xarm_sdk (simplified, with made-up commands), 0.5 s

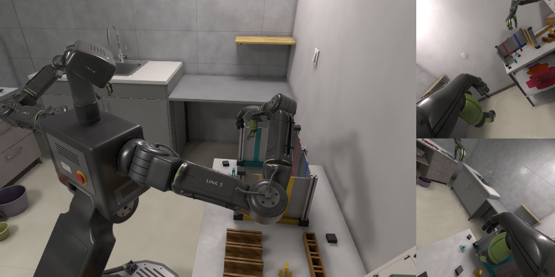R 430 -297 327, 15 26 -95, 44 85 30, 46, tips 15 16 124, 24 77 125, 6 78 125, -10 40 66, -21 40 59. L 340 425 337, 22 -26 -94, -60 72 -35, 44, tips 15 -17 124, 23 -76 125, 6 -76 125, -10 -40 66, -21 -39 60. Base. Camera -341 -692 793, 70 51 -50, 59 -81 0
right.set_servo_cartesian([429.9, -296.8, 326.8, 162.6, 0.6, 152.2])
right.set_gripper_position(412)
right.move_thumb(14.8, 16.1, 124.3)
right.move_index(23.6, 77.5, 125.2)
right.move_middle(6.4, 77.8, 125.3)
right.move_ring(-9.8, 40.0, 66.3)
right.move_little(-20.9, 39.6, 59.4)
left.set_servo_cartesian([340.4, 424.6, 337.2, -159.7, 0.1, -139.9])
left.set_gripper_position(394)
left.move_thumb(14.7, -16.6, 123.9)
left.move_index(23.3, -76.1, 125.0)
left.move_middle(6.0, -76.1, 125.1)
left.move_ring(-9.7, -39.9, 65.6)
left.move_little(-21.4, -39.2, 59.5)
base.move(0.0, 0.0, 0.0)

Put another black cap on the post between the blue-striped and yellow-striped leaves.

right.set_servo_cartesian([434.4, -421.0, 305.6, 167.3, 2.5, 140.6])
right.set_gripper_position(415)
right.move_thumb(14.9, 15.7, 124.3)
right.move_index(23.6, 77.7, 125.2)
right.move_middle(6.4, 78.0, 125.2)
right.move_ring(-9.9, 40.0, 66.2)
right.move_little(-20.6, 39.6, 59.6)
left.set_servo_cartesian([340.1, 424.4, 337.3, -159.8, 0.1, -139.8])
left.set_gripper_position(397)
left.move_thumb(14.9, -16.3, 123.9)
left.move_index(23.3, -76.1, 124.8)
left.move_middle(6.0, -76.0, 125.1)
left.move_ring(-9.8, -39.9, 65.2)
left.move_little(-21.3, -39.2, 59.6)
base.move(0.1, 0.0, 0.0)
